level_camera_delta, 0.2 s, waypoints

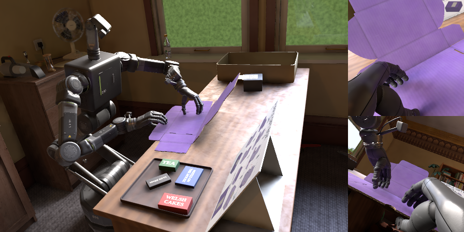R -134 660 1305, 83 55 8, 56 -82 -13, 31, tips 15 24 124, 20 70 126, 4 70 125, -13 70 122, -28 73 110. L 17 643 1367, -5 93 -37, -88 13 45, 62, tips 16 -9 125, 21 -86 125, 4 -85 125, -12 -86 122, -27 -88 109. Base. Camera 1446, -5 43 90, 99 12 0

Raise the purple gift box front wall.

R499493500499508497491t500504500i501494500m500495500r500495500l500495500 L499514500500499498503t495503499m500499500r500500500l500500500 B500500500
